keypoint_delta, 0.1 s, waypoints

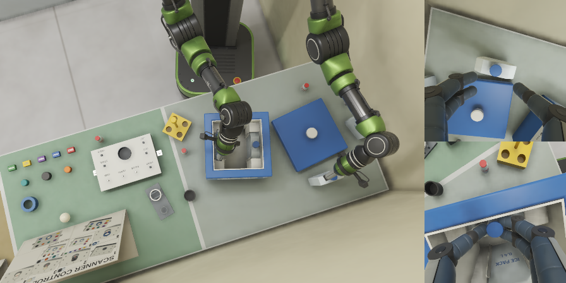R 32 1158 158, -16 99 4, 13 -2 99, 13, tips 0 -18 144, 12 12 146, -12 12 146. L 447 1136 61, 8 98 -16, -89 0 -46, 51, tips 0 35 145, 12 -34 146, -12 -34 146. Base. Camera 1350, 1 99 15, 100 -1 0

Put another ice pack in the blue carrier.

R500500500502499514498499488t500506498i500495498m500495498 L502514496507500503493500496t500496500i500505500m500505500 B500500500
